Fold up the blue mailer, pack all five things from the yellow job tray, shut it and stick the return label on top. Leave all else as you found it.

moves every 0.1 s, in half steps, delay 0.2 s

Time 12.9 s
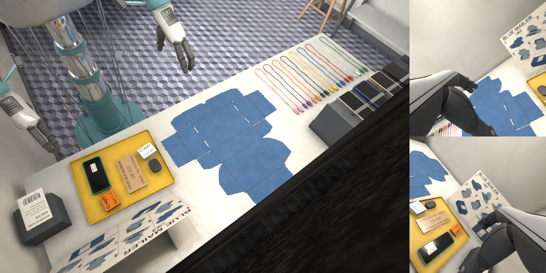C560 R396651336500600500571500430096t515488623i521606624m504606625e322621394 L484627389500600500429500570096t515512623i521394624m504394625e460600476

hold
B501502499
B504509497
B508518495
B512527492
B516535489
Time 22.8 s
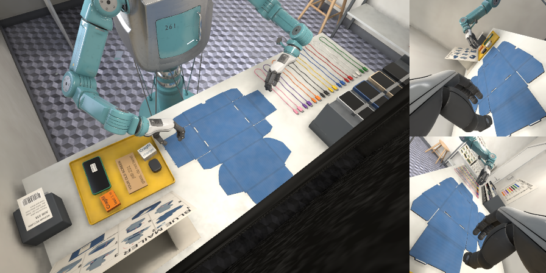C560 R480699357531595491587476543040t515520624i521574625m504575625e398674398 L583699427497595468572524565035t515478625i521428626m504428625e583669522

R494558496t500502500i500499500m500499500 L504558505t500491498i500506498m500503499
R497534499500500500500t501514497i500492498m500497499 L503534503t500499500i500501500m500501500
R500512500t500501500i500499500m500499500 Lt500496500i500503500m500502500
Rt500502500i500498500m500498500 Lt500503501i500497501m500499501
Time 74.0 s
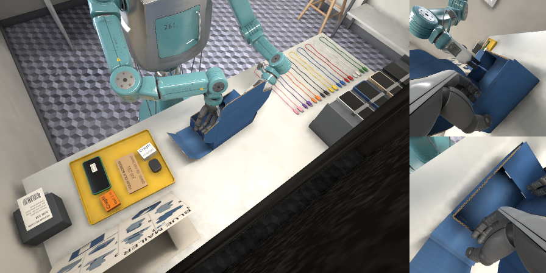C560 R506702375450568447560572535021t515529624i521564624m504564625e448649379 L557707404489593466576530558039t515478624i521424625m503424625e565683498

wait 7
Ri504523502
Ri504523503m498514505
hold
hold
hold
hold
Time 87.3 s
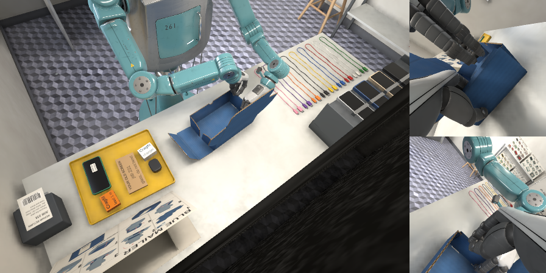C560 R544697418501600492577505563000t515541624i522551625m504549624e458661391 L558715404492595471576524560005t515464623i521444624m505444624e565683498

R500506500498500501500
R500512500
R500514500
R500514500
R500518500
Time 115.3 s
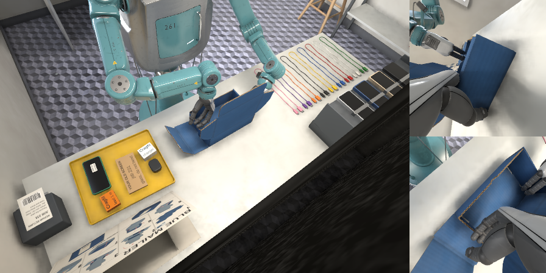C560 R501701382448569450566570528018t515529625i521559624m504565625e443652379 L559717402504588453587520545004t514464624i521445624m505445626e565684502

Ri503530502
L500502500498498501500t500488496
Ri503531502 L500500500497492497500t500489497i499508497m500504498
L498500501493486494500
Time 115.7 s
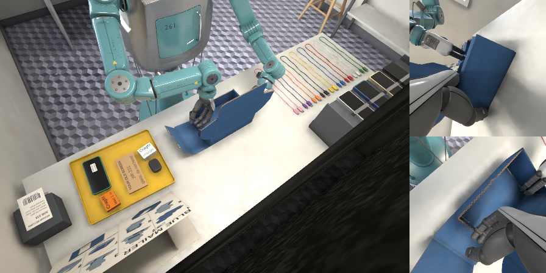C560 R501701382448569450566570528019t515529625i521561625m504565625e443652379 L559717403504588452587521545004t514464624i521445624m505445626e565684502

Ri504532501 L497500499492482492500t500490497i499507498
L499500498491484493500
Ri504532501 L499506498491490495500i500506498
Ri503532501 L500512500493496494500
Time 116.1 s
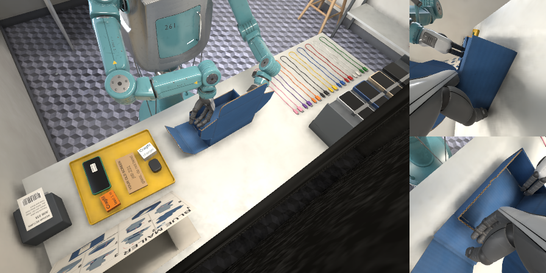C560 R501701382448570450566569528019t515529625i521562625m504565625e443651379 L559717403513585449582519554005t514465624i521445625m504444626e562686507

Ri503532501 L500518500496498495500
Ri503532501 L500524500
L500528500
L502532499t502490497i499504498m500506497
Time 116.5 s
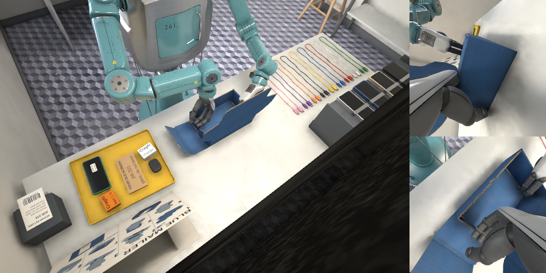C560 R501700382449570450566569528020t515529625i521564625m504565625e443651379 L559717403515584447581521555005t514465624i521446624m504444626e561687508

L502536499
Ri504532501 L502538499
hold
L502538499i500504499
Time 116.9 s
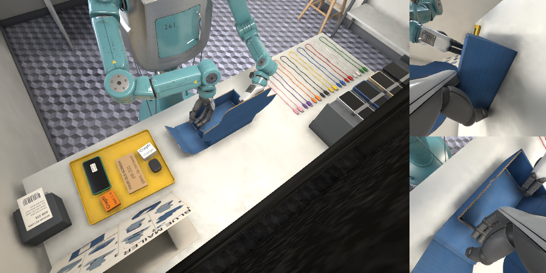C560 R501700382449570450566569528021t515529625i521564625m504565625e443651379 L559717403514584447581521555005t514465624i521446624m504444626e561687508

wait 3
Ri505531501 L501536502494500492500t503488496i500505498
L502536504492500490500t503485495i500507498m500507497
Ri505530501 L502534504491498489500
L500532504490500487500
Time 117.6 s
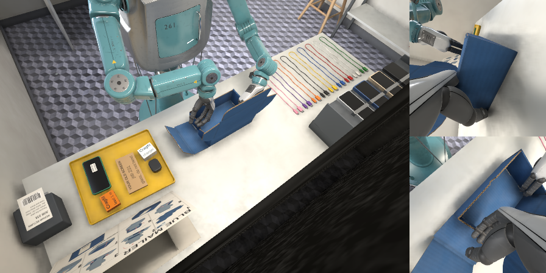C560 R501700382449570450567569528021t515529625i521565626m504565625e443651379 L559717402515583446580521556005t514465624i521446624m504444626e561687509

L500532504488500488500
L502528504490502491500
Ri504529501 L502522504491502493500
L502516504
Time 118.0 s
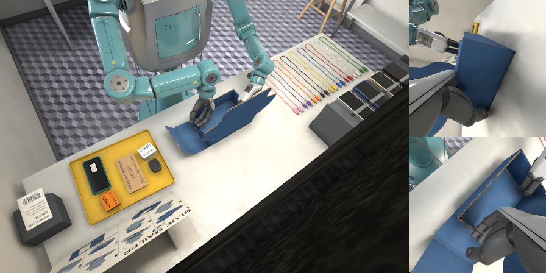C560 R501700382449570450567569528021t515529625i521565626m504565625e443651379 L559717402520580444580520557005t514466624i521447624m504445626e559688510

L503510503
Ri503524499 L503504503
Ri503523499 L503502503
Ri503521499
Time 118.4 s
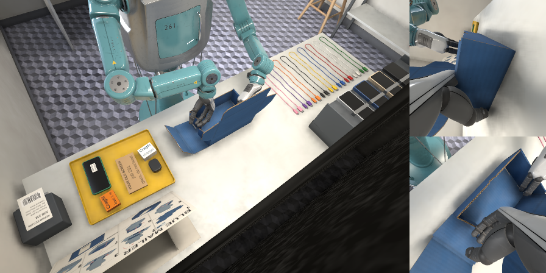C560 R502700382449570450567569529023t515529625i522569627m504565625e443651379 L559717403521580444580519557005t515465624i521446624m504444626e560688511

Ri503521500 L503504501
hold
Ri502521501
R490518502i502520501
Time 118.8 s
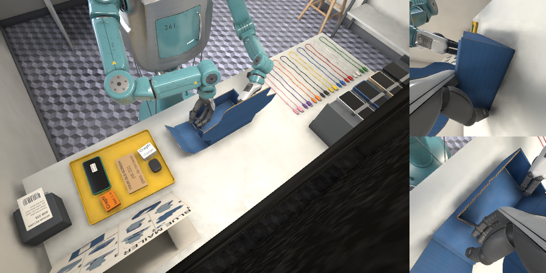C560 R502701382449570450567569529022t515529625i521567626m504565625e443651379 L559717403521580443580519557005t516466624i521447624m504445626e559688511

R487506505i502519501
R487498505
R486492504i503513500
R497490488i503506500 Lt500484494
R515490468i502500500
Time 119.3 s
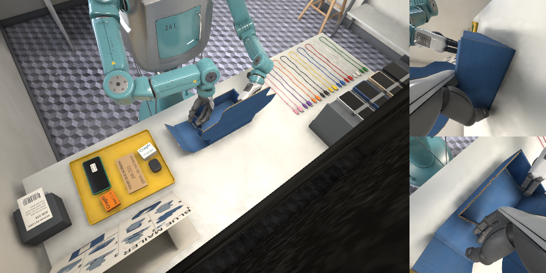C560 R500699382448570450566570529029t515529625i522581627m504565625e442651378 L559717403521579443581519556005t516466624i521447624m504444626e559688512

R528494454i499490499
R530500453i498484499
R522508465i498486499
R510516483i498490499
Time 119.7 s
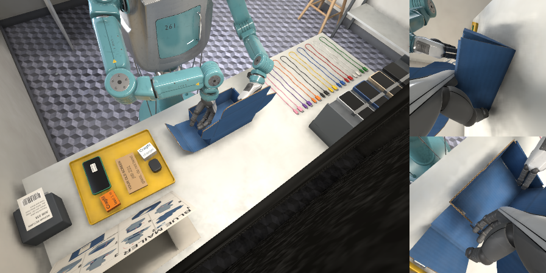C560 R504697375447569450565571529025t515529625i523573626m504565625e446648378 L559716403521579443580519556005t515466624i521447624m504446626e560688512

R503522497 Lt499483495i499505498m501504498
R502524504i500498499
R500522506i500501500
R499520509m500507503
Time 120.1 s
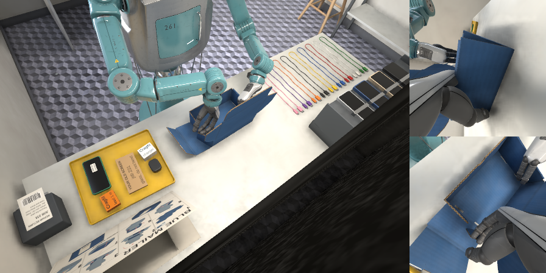C560 R505700372447568450565571528017t515529625i521563625m504559623e447649379 L559717403522579443580519557005t515467625i521448624m505446626e559688512

R498518510i500501500m500511504 L498504501495504498500
R498518510m500513505
R495518509m500515506
R494516507m500517507
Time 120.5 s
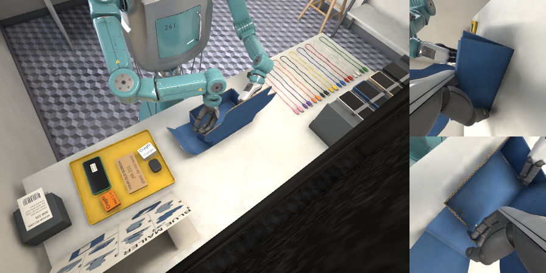C560 R505703374448568449565571528015t515529625i521564625m504554620e447651380 L559717403522579443580518557005t515467625i521447624m505446626e559688511

R493514509m500519507
R490512513503500503500m499521508
R487512516507500506500m499523508
R488512518508502508500m499524508
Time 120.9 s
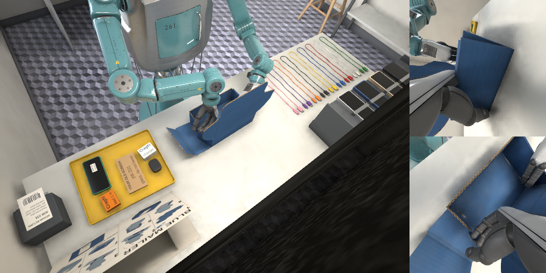C560 R504704376448568449565571528016t515529625i521564625m504555620e446652380 L559717403522579443580518557005t515467625i521447624m505446626e559688511

R490514517508502508500m500525508
R493508509m500505502
R496504506m500490498
R499504503m500486497
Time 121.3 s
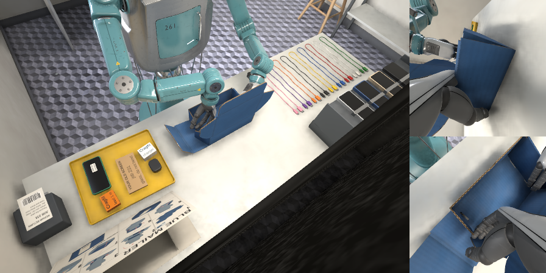C560 R502705379444568453562572530027t515529625i521564625m504579629e446653380 L559716403522579443581519556005t515465625i521446624m505444626e559688512

hold
hold
Rm500498499
R500498500
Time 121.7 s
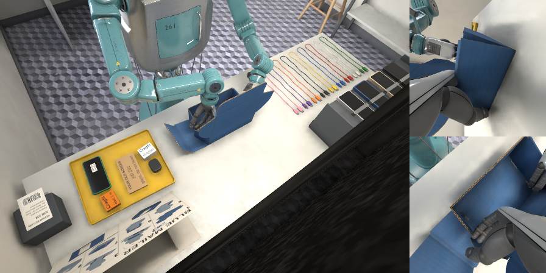C560 R502706380444568453562572531021t515529625i521564625m504565626e446653380 L559716403521579443581519556005t515465625i521446624m505444626e559688512

R500488500
R500476500
R502466499i500501501 Lt498484494
R499462503
R488470514497500499500e492484490
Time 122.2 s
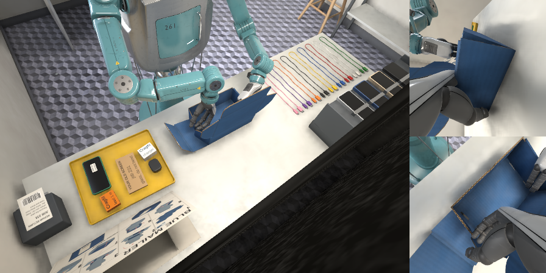C560 R502701380444568453562572531021t515529625i521565626m504564625e446651380 L559716403521579442581519556005t515465624i521446624m505444626e560688512

R477482523496502495500i500499499e479484487
R474494526495504493500e478486488
R479502522496504495500e482492492
R488512512e490500498
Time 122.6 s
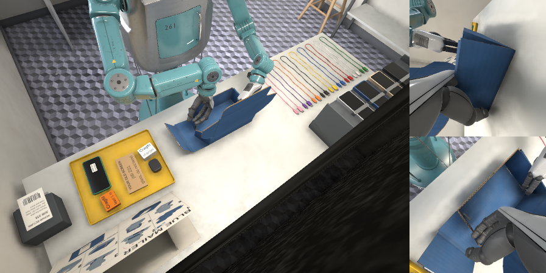C560 R498697384446569451565571528020t515529625i521564625m504564625e442648377 L559716403521579443581519556005t515465624i521446624m505444626e560688512

R497518503
R502520499
R504518500
R506516500i501506502
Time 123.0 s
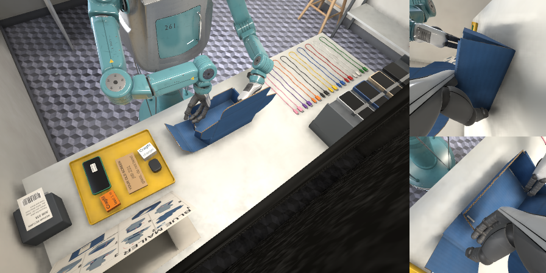C560 R497699385446569451566571527018t515529625i521559624m504564625e441649377 L559717403521579443581519556005t515465624i521446624m505444626e560688512

R506518498i501510503
R506518498i501513504
R506516498i501516504
R506516498i501519505
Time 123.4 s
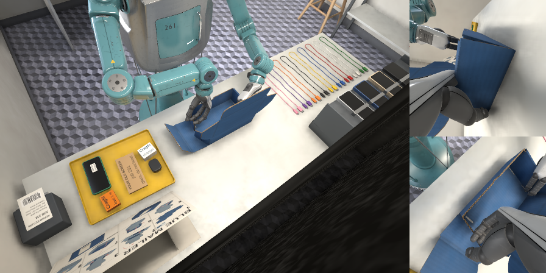C560 R498701384446569451566570526015t515529625i521554622m504564625e442649378 L559717403521579443581519556005t515465624i521446624m505444626e560688512

R504516498i501521505
Ri502523505
R500514500i502524504
Ri502525504
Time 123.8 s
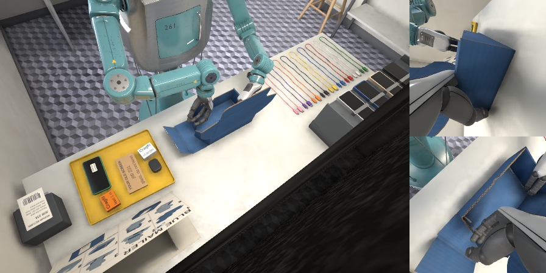C560 R500702384446569451566570527016t515529625i520555624m504564625e443649378 L559717403521579443581519556005t515465624i521446624m505444626e560688512

Ri503527504
Ri503528504
Ri503529503
Ri503530503
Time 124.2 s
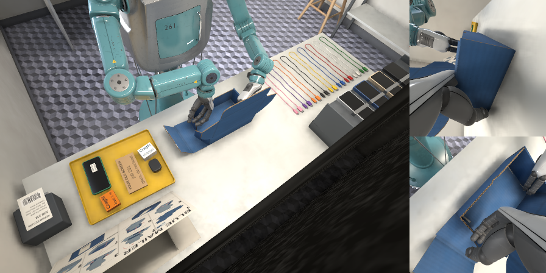C560 R500701383447569451566570526017t515529625i521557624m504564625e443649378 L559717403521579443581519556005t515465624i521446624m505444626e560688512

R494510502t500496500i503535502m500505500
R494500502t500495500i503537501
R497488497503498497500i503537500
R504480488508496484500i503532499
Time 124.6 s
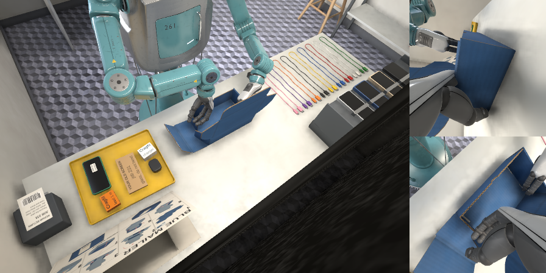C560 R500700384447569451567570527026t515526625i521567625m504568625e443649378 L559717403521579443581519556005t515465624i521446625m505444626e560688512

R513480473515492468500i503518498
R524488458521486452500i501499500
R526508453523484445500i498478502
R521530457522486448500i497474501
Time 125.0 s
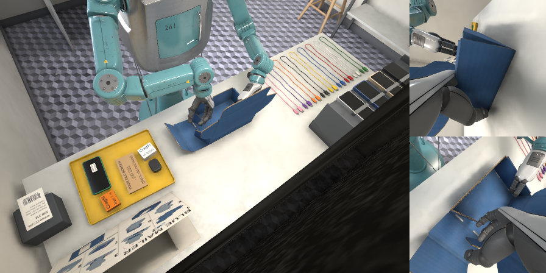C560 R503697379466584457578551537044t515524625i524597625m504569625e433648375 L559716403521579443581519556005t514465624i521446625m505444626e560688512

R514546470518490460500i498480500
R505554485512494476500i499491499
R501544493504498490500
R499522498
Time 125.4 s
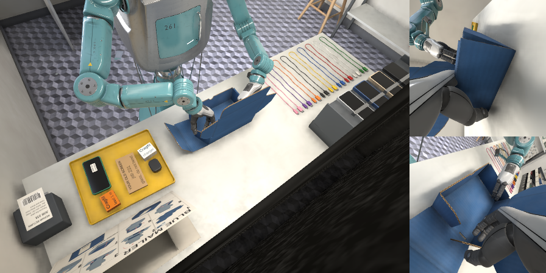C560 R507705373495594467585521548031t515524625i521570626m504569625e420654378 L559716403521579443581519556005t514465624i521446624m505444626e560688512

R500506500
hold
hold
R503500503t500505500i500495500m500495500 Lt500477490i499511495m500508496
R504500505 Lt501471487i499514493m500510495
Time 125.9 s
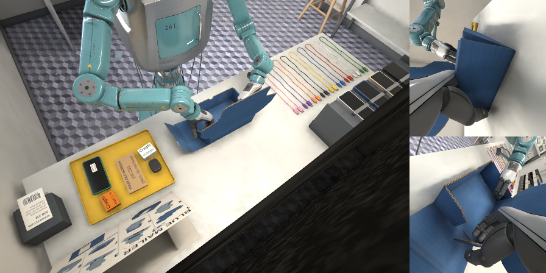C560 R507708373496594467585520548030t515524625i521569625m504569625e419655378 L559716403521579443581519556005t514465624i521446624m505444626e560688512

R505500507t500505500i500495500m500495500 Lt502470487i499516493m500511495
R505500507t500505500i500495500m500495500
R508502508t500504500i500495500m500495500 Li500516492
R509502507t500505500i500495500m500495500 Li501517492
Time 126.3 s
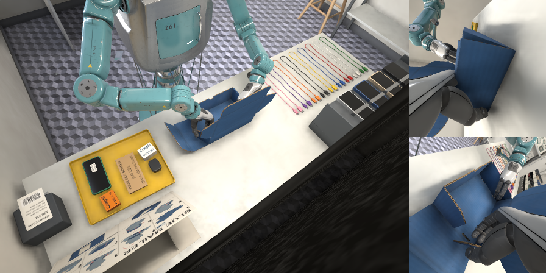C560 R508708374496594467585520548020t516529625i521564625m504564625e420656379 L559716403521579443581519556004t514465624i519447624m504444626e560688512

R509500507502498499500t500505500i500495500m500495500
R509500505t499505500i500495500m500495500
R506500504499500498500t499505500i500494500m500495500 Li498514494
R504500505t500506500i500494500m500494500 Lt501470486i497513494
